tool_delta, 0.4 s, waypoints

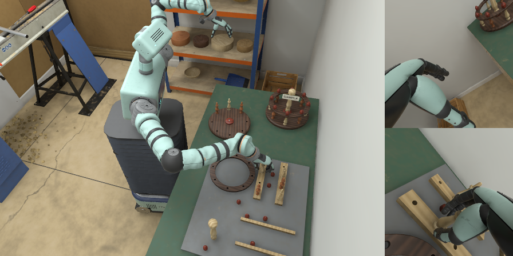R 224 1084 695, 0 100 0, 97 0 -23, 26, tips 13 20 104, 20 58 106, 6 59 105. L 93 867 1437, 0 100 0, -99 0 10, 81, tips 13 10 103, 18 -89 104, 3 -90 105. Base. Camera 2014, -6 75 66, 100 8 0

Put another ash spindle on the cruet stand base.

R500500500500500500489t500506500i500494500m500495500 L500500500500500500500
